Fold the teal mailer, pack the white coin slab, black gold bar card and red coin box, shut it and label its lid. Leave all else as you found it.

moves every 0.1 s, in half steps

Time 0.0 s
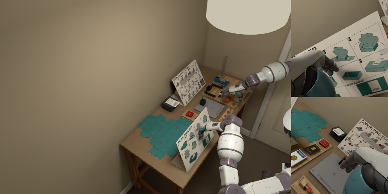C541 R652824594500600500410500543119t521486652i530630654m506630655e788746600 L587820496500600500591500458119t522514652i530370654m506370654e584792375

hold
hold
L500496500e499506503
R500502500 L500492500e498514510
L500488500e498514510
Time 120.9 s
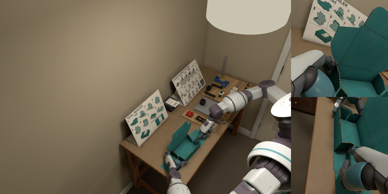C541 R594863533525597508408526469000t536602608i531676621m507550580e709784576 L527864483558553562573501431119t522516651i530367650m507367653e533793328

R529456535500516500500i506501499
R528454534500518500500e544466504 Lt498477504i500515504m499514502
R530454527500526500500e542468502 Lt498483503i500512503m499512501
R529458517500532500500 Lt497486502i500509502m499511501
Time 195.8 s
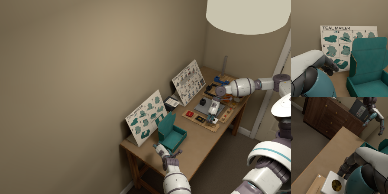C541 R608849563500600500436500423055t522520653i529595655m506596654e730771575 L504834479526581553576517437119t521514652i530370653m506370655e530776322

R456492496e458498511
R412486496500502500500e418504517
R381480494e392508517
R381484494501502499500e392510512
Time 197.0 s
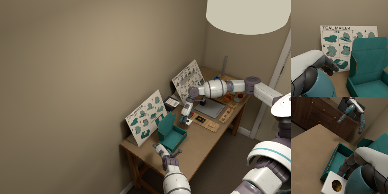C541 R550841554501600499434500425055t520520653i529595655m506596654e674774575 L504834479526581553576517437119t521514652i530370653m506370655e530776322

R418504418e419506476
R419504420e419504473
R422522425t502514498e422512468
R428544433e427524464
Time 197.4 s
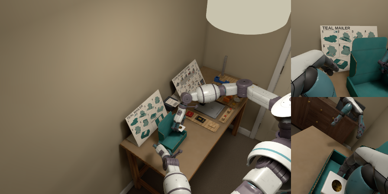C541 R533843539501600500434500425055t520520653i529595655m506596654e658775570 L504835479526581553576517437119t521514652i530370653m506370655e530776322

R445572448e442540463
R463592466e459550467
R482590484e479546473
R494568497
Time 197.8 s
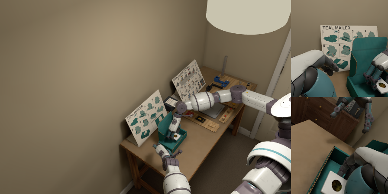C541 R525859530501600499434500425055t521520653i529595655m506596654e648784563 L504835479526581553576517437119t521514652i530370653m506370655e530776322

R501546501
R503536500
R501524499
R500512500
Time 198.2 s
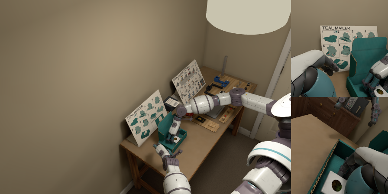C541 R525866531500600500434500425055t521520653i529595655m506596654e647788561 L504834479526581553576517437119t521514652i530370653m506370655e530776322

R500506500
hold
hold
hold
Rt501511499i500493499m500497500
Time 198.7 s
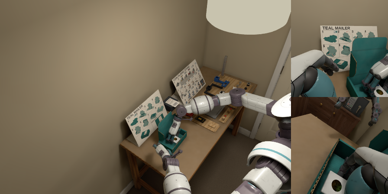C541 R525867531500600500434500425055t521520653i529595655m506596654e647788561 L504834479526581553576517437119t521514652i530370653m506370655e530776322

Rt500504500i500498500m500499500
Rt500499500i500501500m500501500
hold
Rt500499500i500501500m500501500
Rt500499500i500501500m500501500
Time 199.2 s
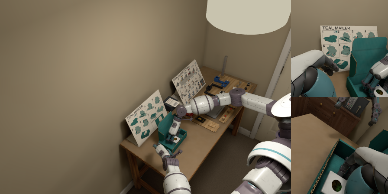C541 R524867531500600500434500425058t521519653i530597655m506598655e647788561 L504834479526581553576517437119t521514652i530370653m506370655e530776322

Rt500497500i500504500m500503500
Rt500492500i500508500m500508500
Rt500490500i500510500m500509500
Rt500491500i500509500m500508500
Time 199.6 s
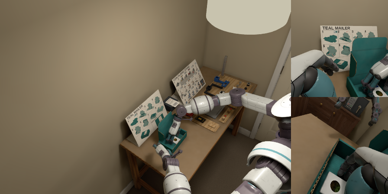C541 R524867531500600500434500425072t521512653i530605655m506605654e647788561 L504834479526581553576517437119t521514652i530370653m506370655e530776322

Rt500494500m500506500
hold
Rt500499500m500501500
Rt500502500
R500500500t501510500i500495500m500497500
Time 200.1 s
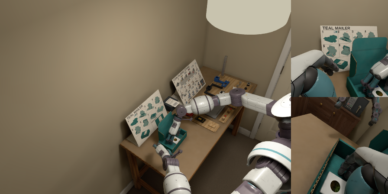C541 R524867531500600500434500425079t521509653i530608655m506608654e647788561 L504834479526581553576517437119t521514652i530370653m506370655e530776322

R500484500t501518499i500490500m500494500
R501462499t502526497i500484499m500491499
R501424501t500495500i500501500m500499500e507456520
R506400500e509444525
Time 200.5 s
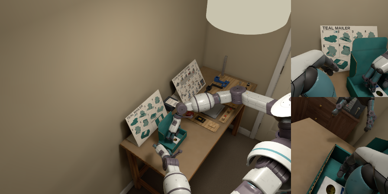C541 R525857531500600500434500425056t522524652i530599655m506602654e648784563 L504834479526581553576517437119t521514652i530370653m506370655e530776322

R515400508e519446526
R532424517i500502500e533462527
R556456541e556476533
R574476557e576486536
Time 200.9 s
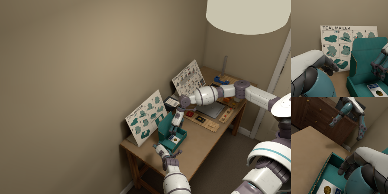C541 R532843536500600500434500425071t522512653i530604655m506604654e655775569 L504835479526581553576517437119t521514652i530370653m506370655e530776322

R584488569499502499500e586492535
R586492571499504499500e588494531
R586494571e589494527
R586498568500502500500e588494523
